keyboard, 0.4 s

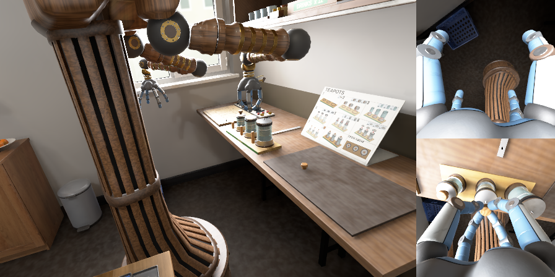R 204 375 1264, 0 100 0, -24 0 -97, 20, tips 0 -20 177, 20 0 177, 0 20 177, -19 0 178. L -446 361 1602, 0 100 0, 81 0 59, 195, tips 0 110 179, 110 0 179, 0 -110 179, -110 0 179. Base. Camera 570, -5 39 92, 99 12 0

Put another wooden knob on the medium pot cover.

R> f8 x15
